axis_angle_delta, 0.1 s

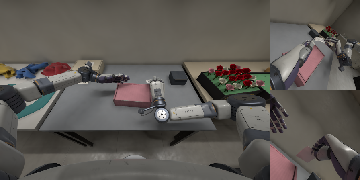R 543 -110 178, 92 -6 -39, 40 18 90, 0, tips 16 42 124, 21 53 125, 4 53 125, -13 49 120, -28 51 109. L 512 97 164, -64 -69 -34, -75 65 11, 30, tips 55 -104 74, 27 -143 97, 4 -153 102, -18 -145 98, -40 -123 85. Base. Head 0 50. Camera 127 0 592, 65 0 -76, 0 -100 0

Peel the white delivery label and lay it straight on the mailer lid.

right position: -1.2 5.3 -0.2; rotation: -0.94 -0.24 0.24 2.1; thumb: 0.1 1.0 -0.4; index: 0.0 -0.7 -0.2; middle: 0.0 -0.3 -0.2; little: 0.0 0.0 0.0
left position: 0.0 0.0 0.0; gripper: 3.0; thumb: 0.0 0.0 0.0; index: 0.0 0.0 0.1; middle: 0.0 0.1 0.0; ring: 0.0 0.1 0.0; little: 0.0 0.0 0.0
base: 0.0 0.0 0.0
head: -0.1 0.0
